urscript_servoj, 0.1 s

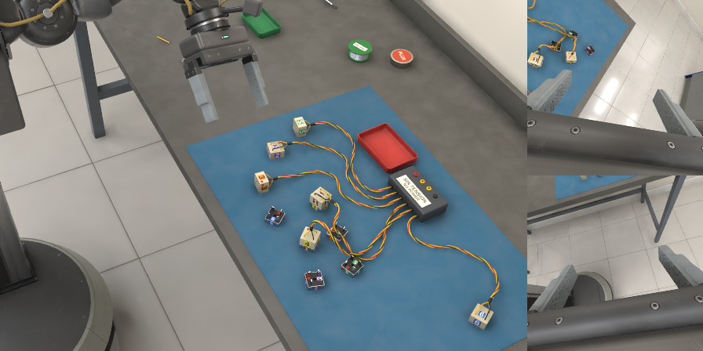R joints 102 36 -67 119 -61 20 -78, 450 -38 274, 4 74 -67, 100 -4 1, 110. L joints 39 107 0 142 -70 2 -8, 402 468 274, 75 0 -66, 31 -88 35, 110. Torso joints 654. Camera 1160 91 1061, -58 33 -75, 46 89 4
servoj([1.7803, 0.6292, -1.1693, 2.0764, -1.0680, 0.3473, -1.3603]) # right
rq_move(0) # right
servoj([0.6736, 1.8683, -0.0015, 2.4760, -1.2281, 0.0360, -0.1482]) # left
rq_move(0) # left
set_torso([0.654])

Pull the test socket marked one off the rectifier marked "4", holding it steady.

servoj([1.7783, 0.6299, -1.1698, 2.0787, -1.0672, 0.3451, -1.3603]) # right
servoj([0.6737, 1.8674, -0.0025, 2.4771, -1.2283, 0.0348, -0.1476]) # left
